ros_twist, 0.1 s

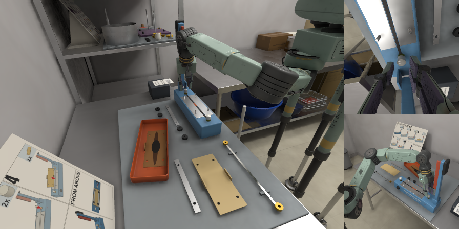R 686 -126 923, 1 -31 -95, 100 2 0, 31. Base. Camera 749 674 1281, 2 -84 -55, -100 2 -6

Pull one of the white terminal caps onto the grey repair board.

twist: {linear: {x: 0.006, y: 0.002, z: -0.053}, angular: {x: 0.00, y: 0.00, z: 0.00}}
gripper: {position: 0.031}
cmd_vel: {linear: {x: 0.000, y: 0.000}, angular: {z: 0.00}}
